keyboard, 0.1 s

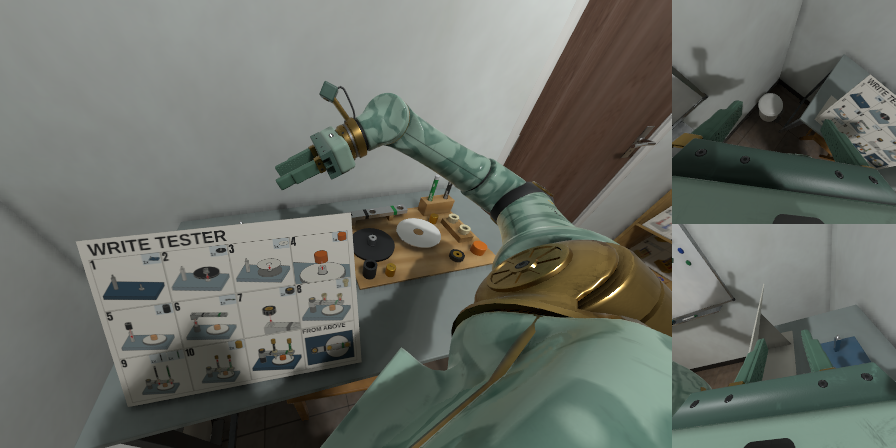R -95 197 367, -90 37 -24, -23 7 97, 48. L -464 94 -158, -39 73 56, 78 -5 62, 110. Base. Head -43 41. Camera 503, 0 65 76, 100 0 0

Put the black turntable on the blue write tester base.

R> d9 f12 w10 k1 e4 l2
